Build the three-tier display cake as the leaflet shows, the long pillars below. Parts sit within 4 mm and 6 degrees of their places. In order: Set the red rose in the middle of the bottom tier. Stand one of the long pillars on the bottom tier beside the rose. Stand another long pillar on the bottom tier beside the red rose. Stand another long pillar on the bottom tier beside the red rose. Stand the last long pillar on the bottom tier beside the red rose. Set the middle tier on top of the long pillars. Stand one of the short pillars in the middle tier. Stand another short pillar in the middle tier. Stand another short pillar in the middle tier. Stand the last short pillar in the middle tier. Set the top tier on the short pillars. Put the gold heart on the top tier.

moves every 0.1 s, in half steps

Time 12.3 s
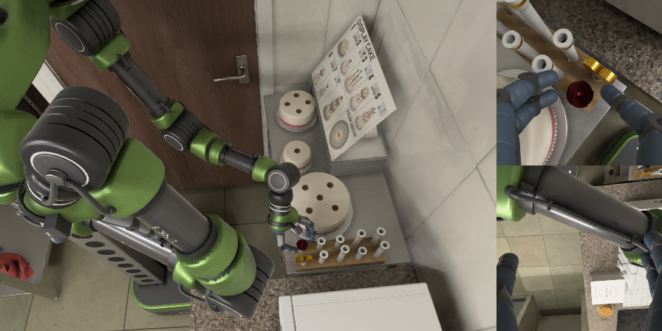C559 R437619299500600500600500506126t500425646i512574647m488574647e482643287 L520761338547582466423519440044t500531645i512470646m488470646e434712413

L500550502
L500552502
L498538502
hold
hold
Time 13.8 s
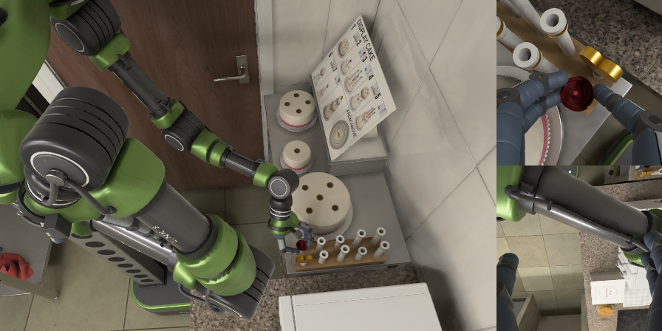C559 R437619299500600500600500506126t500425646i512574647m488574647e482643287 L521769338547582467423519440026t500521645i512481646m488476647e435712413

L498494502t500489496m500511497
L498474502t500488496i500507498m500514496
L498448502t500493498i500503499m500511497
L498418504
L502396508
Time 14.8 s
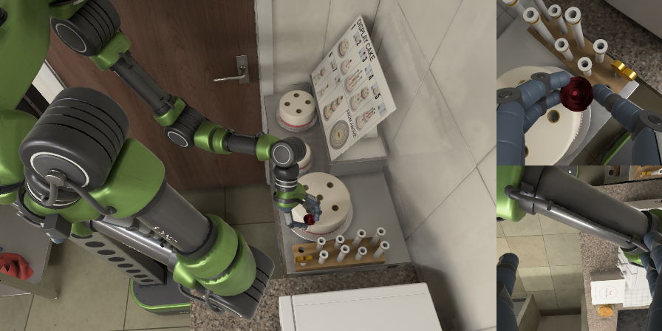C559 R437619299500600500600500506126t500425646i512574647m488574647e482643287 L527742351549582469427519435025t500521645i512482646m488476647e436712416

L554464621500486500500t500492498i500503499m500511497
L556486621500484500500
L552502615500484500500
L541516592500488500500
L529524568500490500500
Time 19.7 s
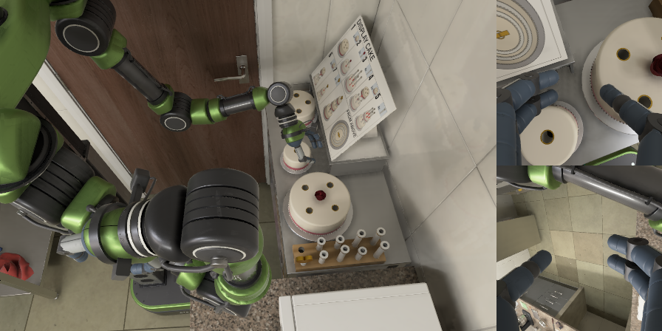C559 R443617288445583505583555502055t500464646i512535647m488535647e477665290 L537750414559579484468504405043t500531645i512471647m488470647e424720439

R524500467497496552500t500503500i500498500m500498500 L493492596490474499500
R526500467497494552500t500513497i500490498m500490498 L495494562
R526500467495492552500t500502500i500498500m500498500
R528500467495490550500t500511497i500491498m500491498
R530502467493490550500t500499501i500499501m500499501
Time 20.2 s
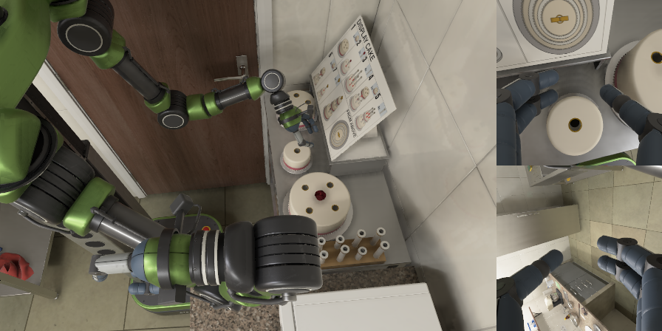C559 R448617281419558501558581503034t500475644i512526646m488526646e473678295 L536749426561578487479500402043t500531645i512471647m488470647e421721442

R532502470493488550500t500506499i500496499m500496499
R533502472493486550500t500496502i500502501m500502501
R535500472493482550500
R537500474494480548500i500502501m500502501
R541500474494478548500
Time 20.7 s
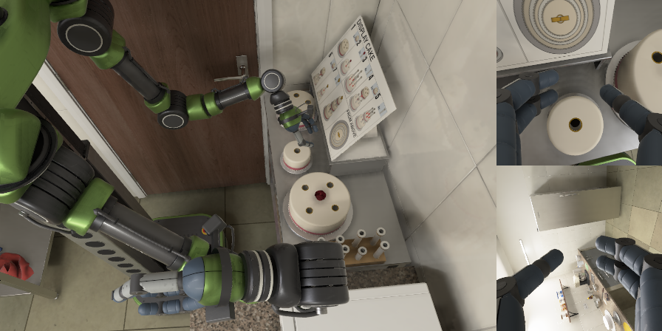C559 R455616275404527490527596503034t500474646i512525646m488525646e467689300 L536749426561578487479500402043t500531645i512471647m488470647e421721442

R545502476494478548500
R549502476492476546500
R551502479492474546500
R555504479494474544500
R553504483494474542500
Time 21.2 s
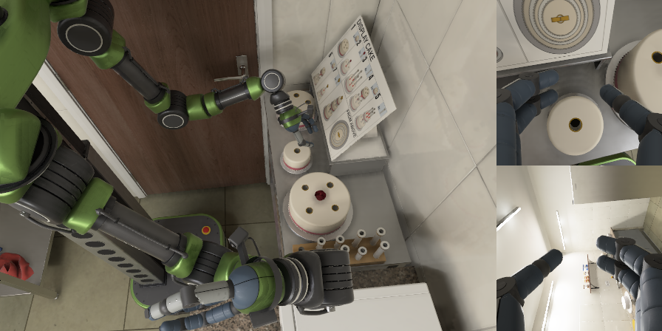C559 R465616269404495473495600499035t500474646i512526647m488526647e461698305 L536749426561578487479500402043t500531645i512471647m488470647e421721442

R539504488496480530500
hold
R506500498
hold
hold
hold
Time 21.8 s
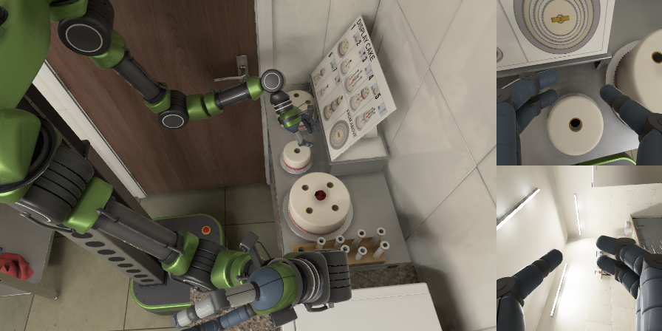C559 R471616268408482465482598497035t500474646i512526647m488526647e458701307 L536749426561578487479500402043t500531645i512471647m488470647e421721442

hold
R494496504
hold
R494496504
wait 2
R516500497497490514500
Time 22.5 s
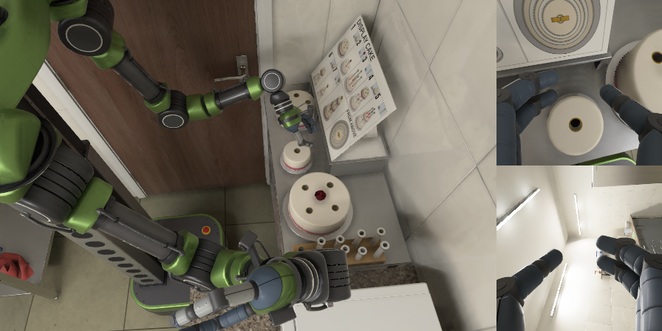C559 R470616268408482465482598497035t500474646i512526647m488526647e458701308 L536749426561578487479500402043t500531645i512471647m488470647e421721442

R538504494497480526500
R559508491496472536500
R569510491496468540500
R572514494498466542500
R574516496498466542500
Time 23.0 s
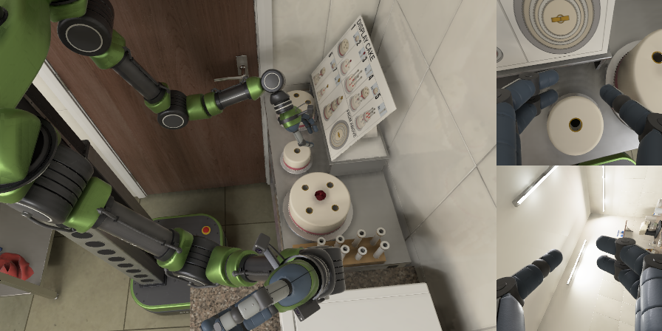C559 R483617266423460449460591489035t500474646i512526647m488526647e453707311 L536749427561578487479500402043t500531645i512471647m488470647e421721442

R578518498498466540500
R580520502500466540500
R582524504500464538500
R582528508502464538500
R584530510502464538500
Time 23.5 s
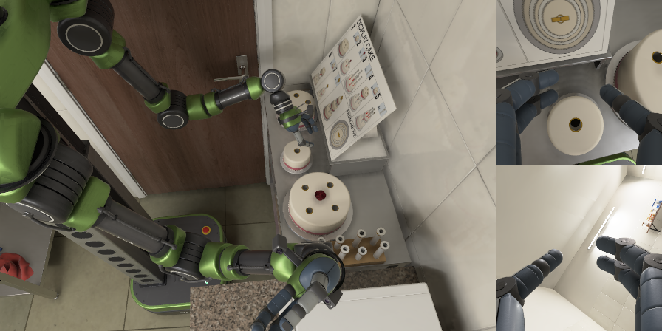C559 R500622266451443434441578476035t500474646i512526647m488526647e446712316 L536749427561578487479500402043t500531645i512471647m488470647e421721442

R585532514502464538500
R585536518504462538500
R585540520504462538500
R585544524506462538500
R587546528506464538500
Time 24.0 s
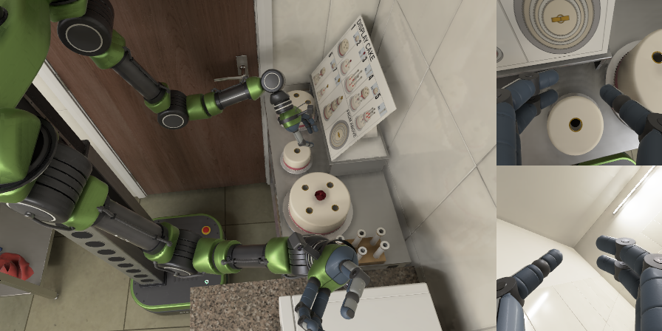C559 R519629269485436425431561462035t500474646i512526647m488526647e440716320 L536749427561578487479500402043t500531645i512471647m488470647e421721442

R585550530506464538500
R584554534506464538500
R582558538508464540500
R580562540508466540500
R578564544510466541500
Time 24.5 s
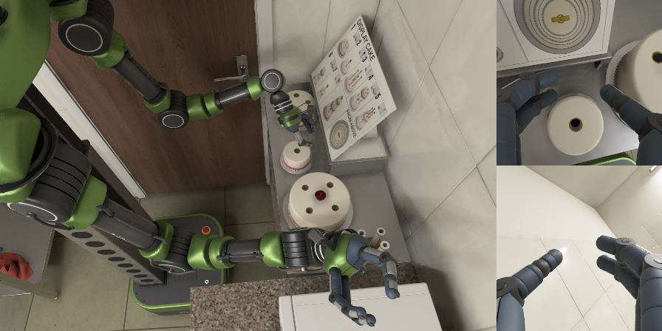C559 R537641276521440422428544447035t500474646i512526647m488526647e436718322 L536749427561578487479500402043t500531645i512471647m488470647e421721442

R576568546510466541500
R574572550510466541500
R568570549510468539500
R554562545508472532500
R538546536505478524500
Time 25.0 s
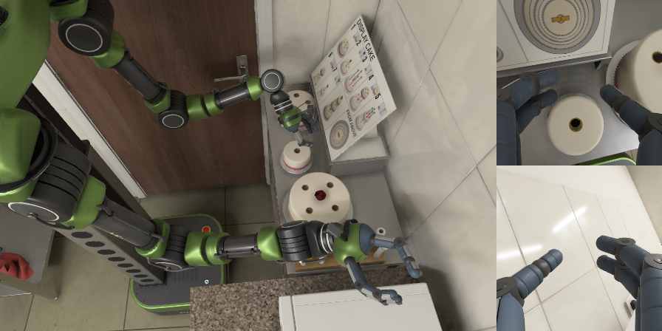C559 R552655286550454427431529434035t500474646i512526647m488526647e432720324 L536749427561578487479500402043t500531645i512471647m488470647e421721442

R527536527503484518500
R521530523503488516500
R521530521505488516500
R527540529507486522500
R536556542508480530500
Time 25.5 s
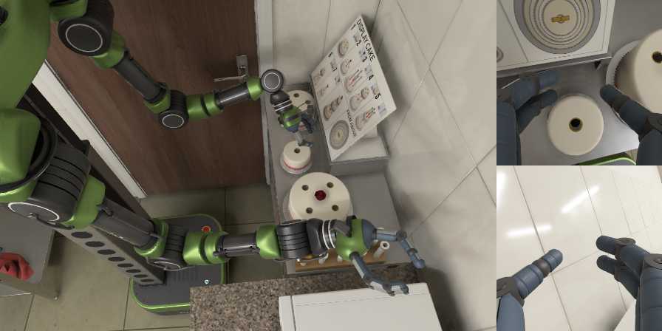C559 R558663291563463432435523428035t500474646i512526647m488526647e431720325 L536749427561578487479500402043t500531645i512471647m488470647e421721442

R532554540509482528500
R521538529505486520500
hold
hold
hold
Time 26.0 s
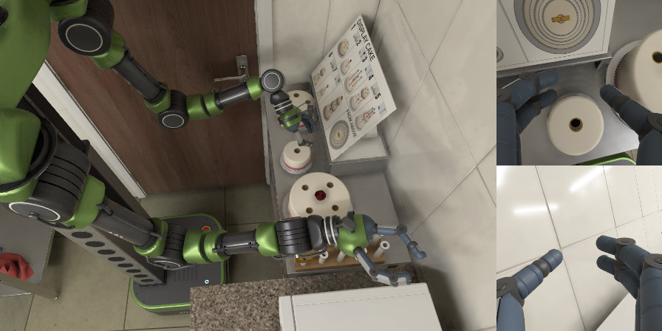C559 R562669296572473436438517424035t500474646i512526647m488526647e431720326 L536749427561578487479500402043t500531645i512471647m488470647e421721442

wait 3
R498498500
hold
hold
R500502502500500502500
R511526519503492512500
R524552539507482524500
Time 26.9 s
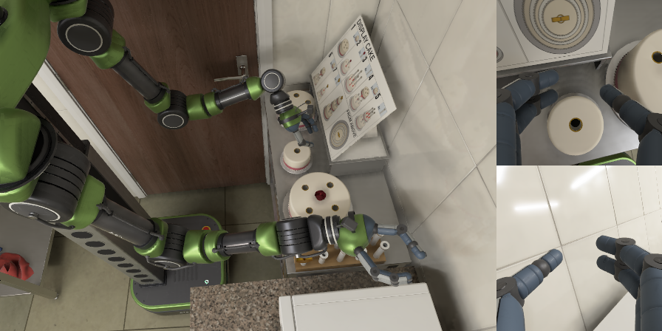C559 R563671297574476437439516423035t500474646i512526647m488526647e431720326 L536749427561578487479500402043t500531645i512471647m488470647e421721442

R531576554508476536500
R533586562510472541500
R529590564510472545500
R525590565510472545500
R521588565508472544500
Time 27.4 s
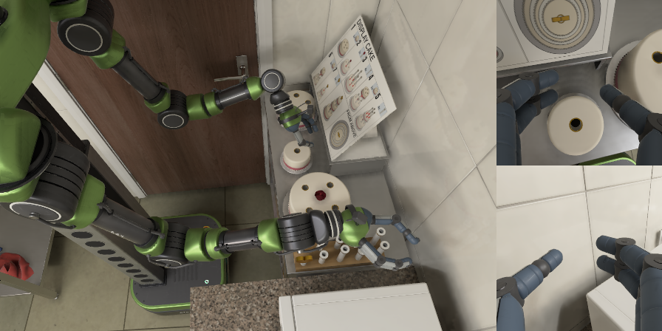C559 R569689310587502451451505413035t500474646i512526647m488526647e431720326 L536749427561578487479500402043t500531645i512471647m488470647e421721442

R515588565508472544500
R511586563508472544500
R505584562508472544500
R501582560508472544500
R497580558508472544500
